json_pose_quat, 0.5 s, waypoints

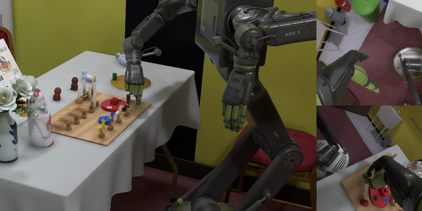R 288 -220 790, 0 0 -100, 10 100 0, 5, tips 15 34 123, 16 63 125, 7 44 65, -10 40 58, -21 40 52. L 141 430 1029, -47 -32 -83, -68 -47 56, 96, tips 15 12 123, 21 -106 124, 4 -106 125, -13 -107 122, -28 -104 102. Base. Camera 726 1685 1635, -24 -88 -41, -97 24 6
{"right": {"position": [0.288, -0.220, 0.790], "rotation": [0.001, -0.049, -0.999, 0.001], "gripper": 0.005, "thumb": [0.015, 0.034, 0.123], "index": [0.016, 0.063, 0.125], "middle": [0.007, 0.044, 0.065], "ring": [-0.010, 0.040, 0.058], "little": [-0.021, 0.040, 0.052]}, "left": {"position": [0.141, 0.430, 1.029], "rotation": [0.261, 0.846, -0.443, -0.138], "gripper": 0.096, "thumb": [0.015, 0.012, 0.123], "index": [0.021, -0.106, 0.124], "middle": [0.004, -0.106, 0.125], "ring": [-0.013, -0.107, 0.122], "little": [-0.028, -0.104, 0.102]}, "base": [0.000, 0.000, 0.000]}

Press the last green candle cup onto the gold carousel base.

{"right": {"position": [0.278, -0.238, 0.830], "rotation": [-0.001, -0.045, -0.999, 0.002], "gripper": 0.000, "thumb": [0.017, 0.049, 0.118], "index": [0.018, 0.047, 0.120], "middle": [0.007, 0.045, 0.063], "ring": [-0.011, 0.042, 0.056], "little": [-0.021, 0.042, 0.051]}}
